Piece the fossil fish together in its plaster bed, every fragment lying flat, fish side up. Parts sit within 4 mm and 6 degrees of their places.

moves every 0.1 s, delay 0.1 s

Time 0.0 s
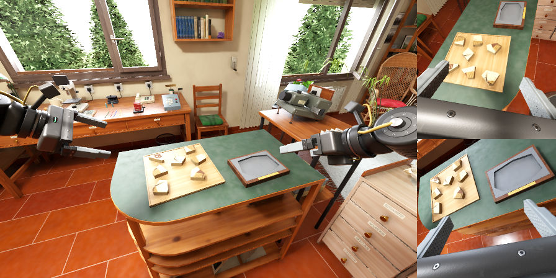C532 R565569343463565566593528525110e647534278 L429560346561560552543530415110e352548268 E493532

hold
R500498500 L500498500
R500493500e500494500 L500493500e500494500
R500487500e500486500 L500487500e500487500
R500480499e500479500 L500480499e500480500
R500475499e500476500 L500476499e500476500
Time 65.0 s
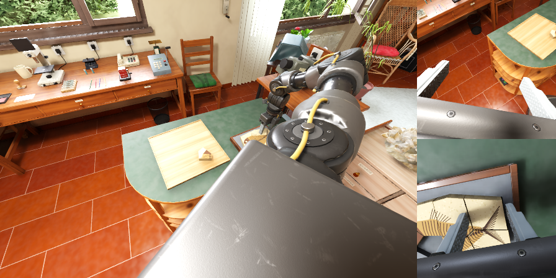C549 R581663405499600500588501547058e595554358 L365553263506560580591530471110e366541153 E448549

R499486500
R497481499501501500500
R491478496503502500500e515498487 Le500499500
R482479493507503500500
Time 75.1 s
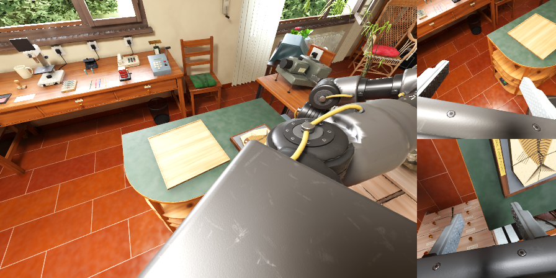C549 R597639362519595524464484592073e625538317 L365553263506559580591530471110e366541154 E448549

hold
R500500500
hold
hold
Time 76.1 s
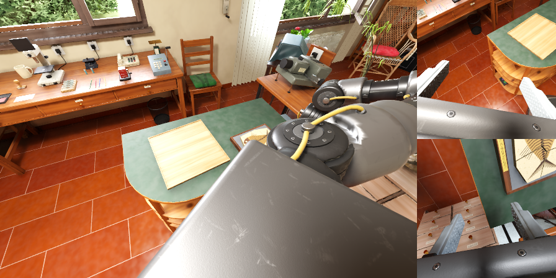C549 R599639361519595525464484592073e626538314 L365553263506560580591530471110e366541153 E448549

done
